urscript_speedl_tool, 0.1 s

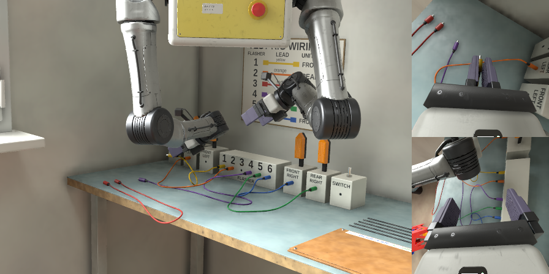R 159 229 1703, -70 61 37, 54 12 83, 94. L -94 356 1800, -75 57 35, 42 0 91, 11. Base. Camera 456, 0 17 99, 100 -2 0

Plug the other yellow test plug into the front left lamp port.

speedl(in_tool([0.000, 0.000, 0.000, 0.00, 0.00, 0.00]), a=5) # right
rq_move(0) # right
speedl(in_tool([0.005, 0.043, 0.003, -1.06, 0.00, 0.67]), a=5) # left
rq_move(255) # left
set_base([0.000, 0.000, 0.00])
